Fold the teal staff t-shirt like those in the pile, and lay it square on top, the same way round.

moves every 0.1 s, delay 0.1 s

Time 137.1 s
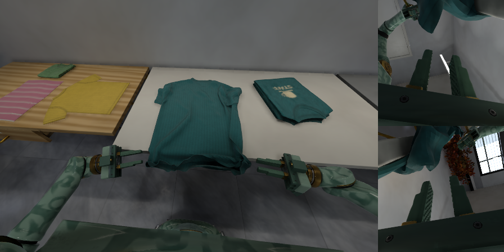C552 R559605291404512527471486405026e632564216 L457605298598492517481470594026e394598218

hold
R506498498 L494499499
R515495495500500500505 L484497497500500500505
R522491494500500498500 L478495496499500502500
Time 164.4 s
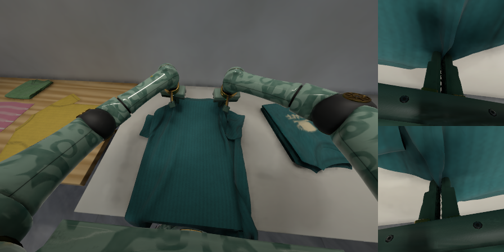C552 R540611377499591542400500498005e583548296 L485612382508591541402500518004e434567303

R497499518508502500500e491500503 L497499517508498499500
R498498518508502500500 L497499518507498499500
R498498517507502499500 L497498518507499499500
R499498517507502499500 L497498518508499499500
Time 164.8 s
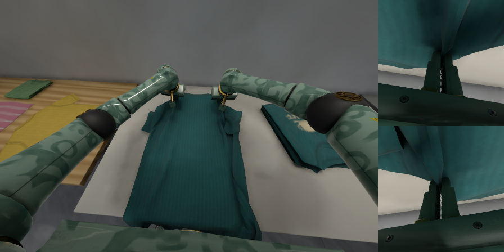C552 R539610384500585552400500501005e579549297 L484611389508585551401500515003e435567303

R498499517508502500500 L497499517508498499500
R498500517508502500500 L498500517507498500500
R498502517507502500500 L498501517507498500500
R499504517507503499500 L498503517507498499500
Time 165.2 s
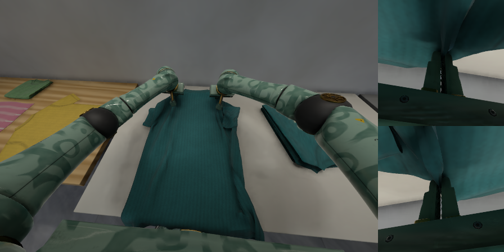C552 R538610392502579561400500503005e574551298 L483611397508580560401500513003e437566304

R499505516507503499500 L498506516507498499500
R499506514507502500500 L499507514507498500500
R500505511506502500500 L499505511505498500500
R500504508 L499504507504498500500
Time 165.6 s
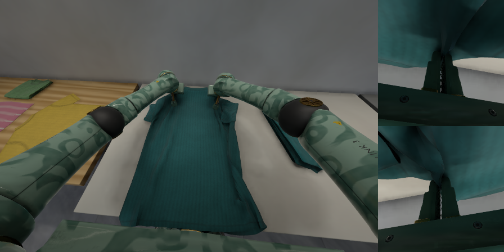C552 R538612399505573568400500507004e566554298 L482613404507573568400500510003e442566304

R501502504502501500500 L499502504
R500500501 L500500501501500500500
hold
hold
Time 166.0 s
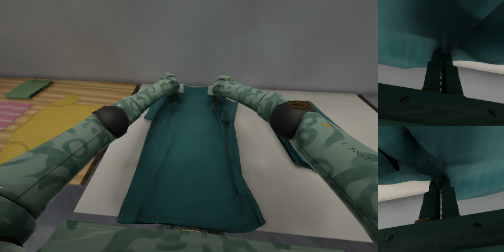C552 R538614401505571570400499508004e562555298 L482614406506571570400500508003e445565304

hold
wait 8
R501499500500500499526 L499500499500500500526
hold
hold
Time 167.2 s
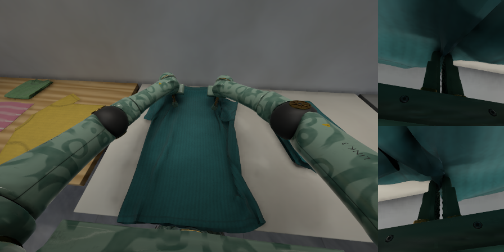C552 R538614401506571570400500508019e562555298 L482614406506571570400500508018e444565304

hold
R499499499
R499495497499500501500 L501494498499500500500
R499489494497500501504 L501488495497500500505
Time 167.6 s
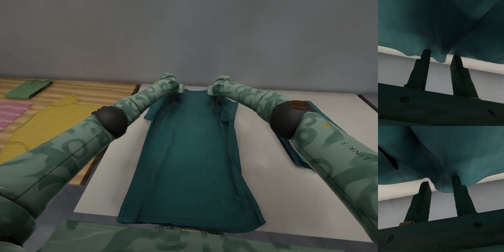C552 R538613401506571570400500508030e561555298 L482614406506571570400500508029e444565304

R500481489495500500500 L500481489495500500500
R499477483492500500504 L498477483492500501504
R502477479489501501500e518480502 L492479479489499501500
R505482477486501502503 L485484478486499501503
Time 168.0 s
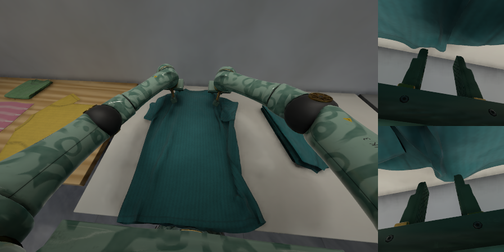C552 R538605395505577564400500508038e568551298 L482606400505577563400500508038e440565304

R507485477486500501500 L479489477486500501500e481494502
R508488478486499501503 L475492477487500501503e477495500
R509489478487500501500 L471493477487500501500
R509491478488500501503 L471494477487500501503
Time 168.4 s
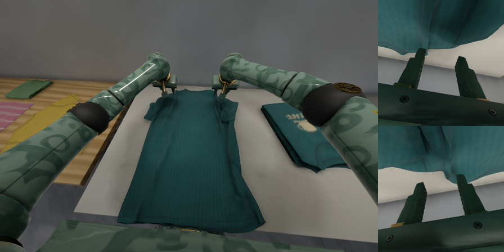C552 R541599386504588547400500508044e575544298 L472602391504588548400500508044e431563305

R508493477488500501500 L471496477488500501500
R508494477488500501503 L470497477488500501503
R508495475487500501500 L470498475487499501500
R508497473487501501500 L472498473487499501500
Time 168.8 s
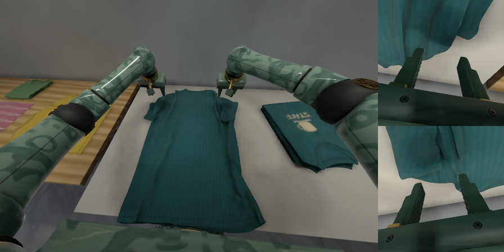C552 R544597377503595532400500508050e580541297 L459600381503595532400500509050e422563303

R507499469488501501500 L475500471487500501500
R505501465488500501500 L478502470488500501500
R505503468490500501500 L483503473491499500500
R503503475493500501500 L488503479493500500500
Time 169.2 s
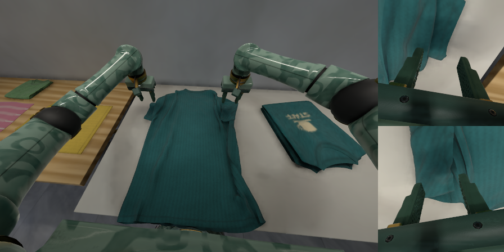C552 R547597363501599516400500508050e586540296 L449601369501599516400500508050e413563300

R501502485 L493502488495500500500
R501501494498500500500 L498501495
L499500498
R500499499
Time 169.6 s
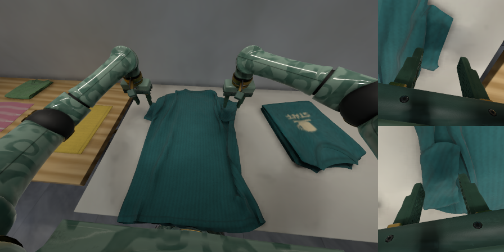C552 R548598358501599511400500508050e590540294 L447601365501599511400500508050e409563298

L500499499500500500497
R499501503 L500503501
R498503508500499500500 L500508504500500501494
R496507514500497500500 L501514507
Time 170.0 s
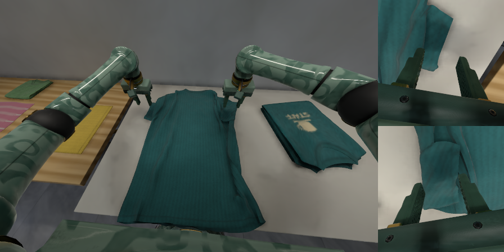C552 R548598359501599511400500508050e590540295 L447602366501599510400500508042e409563299

R496511518500496500500 L501519509500500500495
R496517516500495500500 L500523509
R497520511500495500500 L500524507
R499523506 L500521504
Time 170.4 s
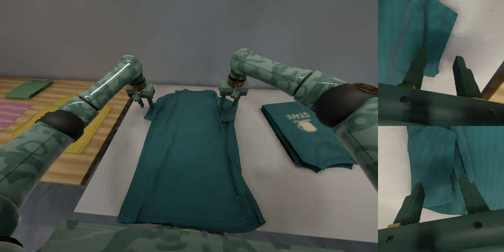C552 R546604366500600510400500501050e581543297 L447611369501600510400500508037e413565299

R499524503501499500500 L501517502
R500522501 L500513500
R500516500 L500508500
R500509499 L500504500
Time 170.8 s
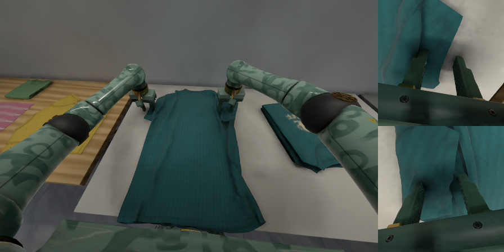C552 R546614367500599510400500500050e577549297 L447618370501599510400500508037e416568299

hold
hold
hold
R500502500
R500503500500500500490 L500501499500500500489
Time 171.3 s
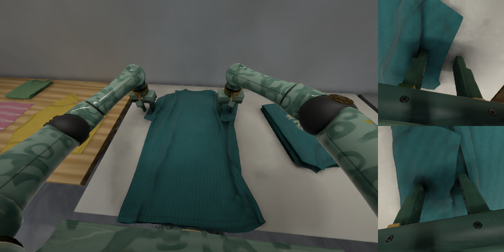C552 R546615368500599511400500500050e577551297 L447619371501599510400500508037e416569299

R500502500500500500490
R500500500500500500490
R500500500500500500494
hold
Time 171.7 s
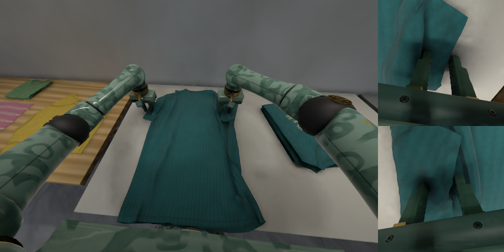C552 R546616368500599511400500500038e576551297 L447619370501599510400501508026e416569299

hold
hold
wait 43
R500499499500500500490 L500501499500500501490
R500499499500500500490
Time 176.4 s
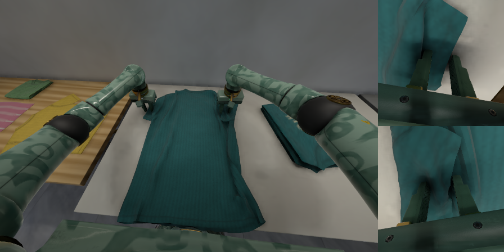C552 R546616368500599510400500500032e576551297 L447619370501599510400501508025e416569299

R500500500500500500494 L499501500500500500497
hold
hold
hold
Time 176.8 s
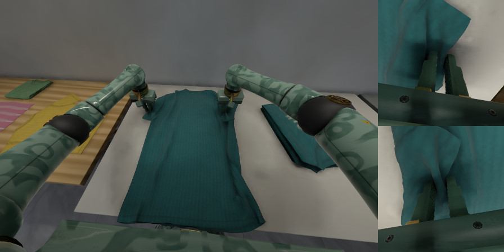C552 R546616368500599510400500500018e576551297 L447619371501599510400501508013e416569299

R500500500500500500491 L500501499500500501494
R500500500500500500491 L500501499500500501494
R500499499500500500495 L500501499500500500495
R500499499
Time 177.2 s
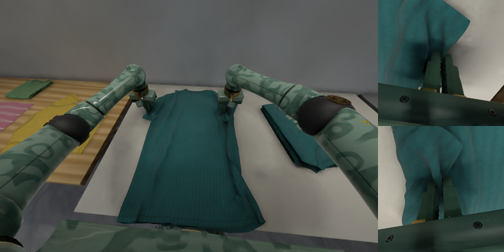C552 R546616368500599510400500500004e576551297 L447619370501599510400500508003e416569299

hold
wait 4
R501496499 L498500500
R503491499e506492500 L496498500
R505486499 L493494500
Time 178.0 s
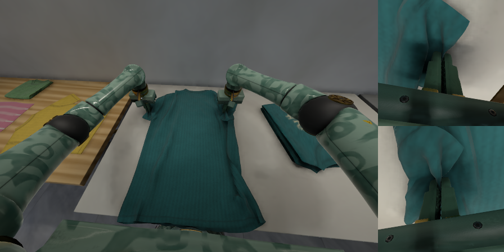C552 R546615367500599510400500500004e577551297 L447619371501599510400500508003e416568299

R506482498 L492491500
R507481498 L492490500
R507481498 L492491500
R505485498 L493493500
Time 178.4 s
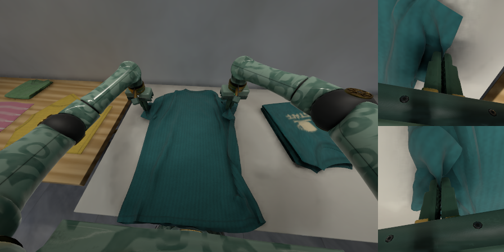C552 R549608367500599511400500500004e581546297 L443615371501599510400500508003e414567299

R504489498 L495495500
R502494499
hold
L500499499
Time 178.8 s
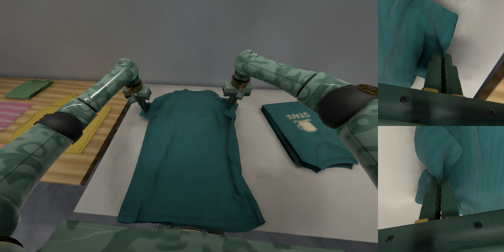C552 R550604366500599510400500500004e583544296 L442614371501599510400500508003e412566299

hold
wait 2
R504497499500500502500 L498499500500500499500
R508495498500500503500 L497497500500500498500
R514493496500501505500 L495495500500500497500
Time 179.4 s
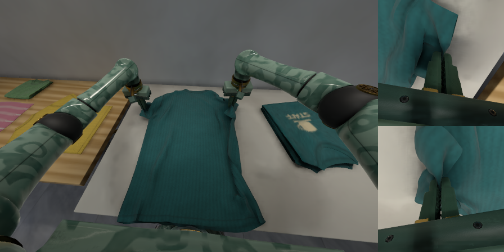C552 R551604366499599510400499500004e584544296 L442613371502599510400501508003e412566298

R517492495500502507500 L494494500500500497500
R519493495500502508500 L494494500500500496500
R520495495500501508500 L493495500500501495500
R520497495500501508500 L493497500499501495500
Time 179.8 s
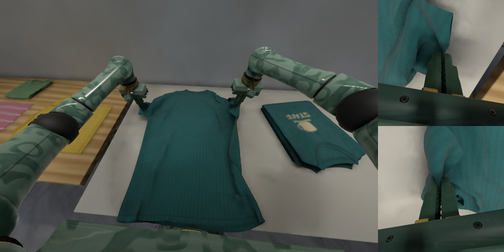C552 R558601365491599511400490502004e592544293 L439611371507599510401506508003e410566298

R520498495500502507500 L493498500499500495500
R520502495500501507500 L494498500500500495500
R520505495500500507500 L494499499500501494500
R520507496501501507500 L494500500500501494500
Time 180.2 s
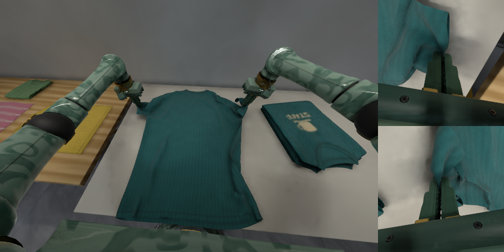C552 R566600363480597511402479503004e601545288 L436610371514599509401513509003e408565297

R518509496501501506500 L494500500500500495500
R517511496500501505500 L495499500500500495500
R516512496500501505500 L495499500499501495500
R513510497501500505500 L496500499499501496500
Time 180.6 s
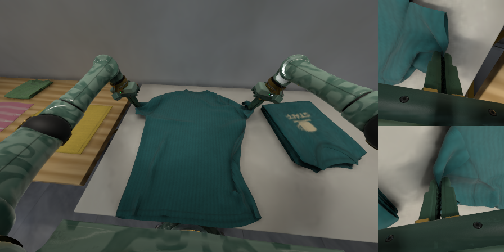C552 R575604361471595512404471504004e606549284 L434610372522597509403521510003e406565296

R509507498501500503500 L498499499500500497500
R505503499
L499500500
hold
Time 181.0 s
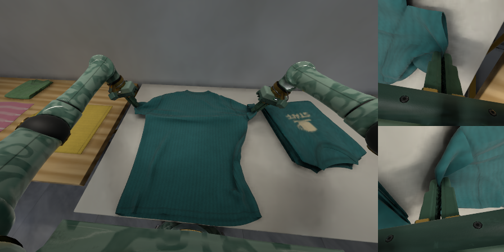C552 R579608361467594513406466504004e607551282 L433610371527596508404526510003e405565296

R500500499
hold
L500499499
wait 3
R501500499500500501500 L499500499500500499500
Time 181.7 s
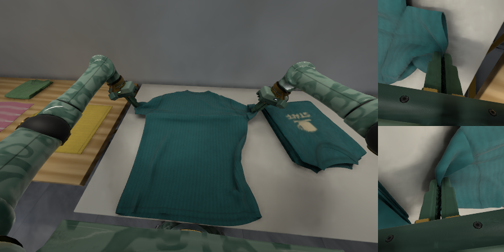C552 R579608361467594513406466504004e607552282 L433611372527596508404526510003e405565296

R502502499500500502500 L497502499500500498500
R503504499500500503500 L495504499500501496500
R504505499500499504500 L494505499500501495500
R504505498500499504500 L493505499499500495500
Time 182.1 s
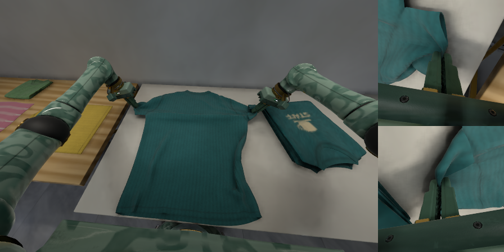C552 R580609361464592513407463504004e607552282 L431612371531595508405530511003e405566295

R504505497500500504500 L494504499499500495500
R504504498501500503500 L495503500500501496500
R503503499501500502500 L496503500500501497500
R502501499
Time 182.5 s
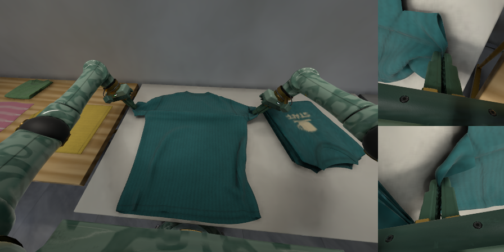C552 R581612360459590513409459503004e608554281 L429614371537593506408537511003e405566295

hold
hold
L499499499
hold
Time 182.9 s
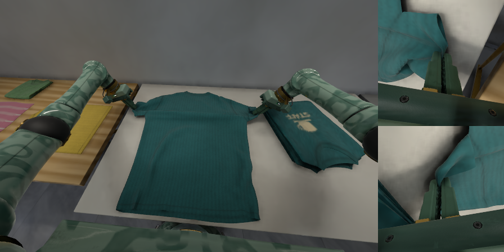C552 R582612360459590513409458503004e608555281 L429614371538592506408537512003e405566295

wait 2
R498495499 L500500499
R496490499 L500500498
R493484498500499499500 L500500497
R490480497501499498500e506487499 L501500497
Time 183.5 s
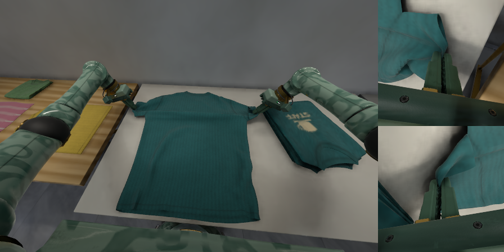C552 R581610360459590514409458503004e609554280 L429615371538592506408537512003e405566295

R488478498501500498500 L501500497
R488478498 L501500497
R486480497501500499500 L501501497
R485481497501500498500 L502501497
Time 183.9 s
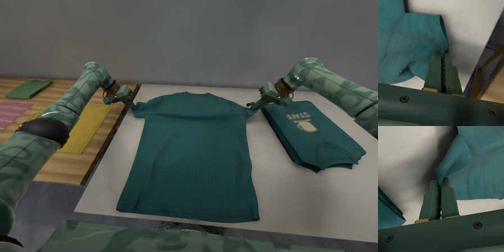C552 R576601359461591514408461503004e611549280 L429615370538592506408537512003e404567294

R484482497501500498500
R482483498501500498500 L501500498
R480486498501500498500 L500500498
R479487498500500498500 L500500498
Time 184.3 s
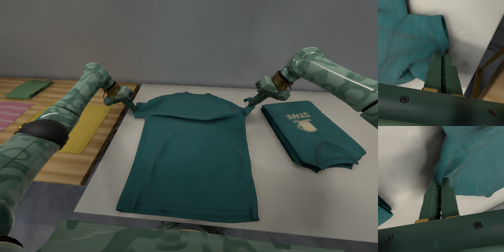C552 R569594358465592516407464503004e611545280 L430615369538592506408537512003e403568293

R479488498500500497500 L500500498
R479489500501500497500 L500500498
R478490500501500497500
R478491500501501497500
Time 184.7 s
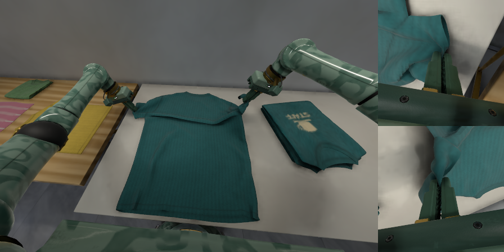C552 R560589358468593517405468503004e608542283 L430616369538592506408537512003e403568293

R478492501 L500500499
R477493501500500498500
R477494502501500497500
R477496502501500497500 L500499499
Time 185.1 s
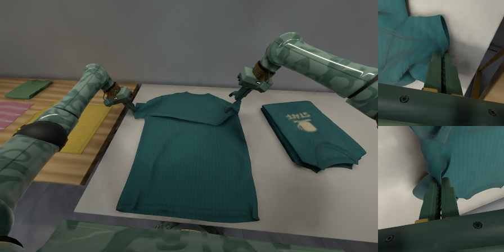C552 R550586358472594518404471503004e603540287 L430616369538592506408537512003e403569293

R481497501
R487498500501500499500
R494499500
hold
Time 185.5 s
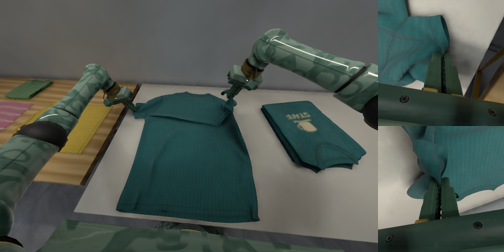C552 R542585359475595519403474503004e598538290 L430616368538592506408537512003e403569292

hold
R500499499
hold
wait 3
R505500499
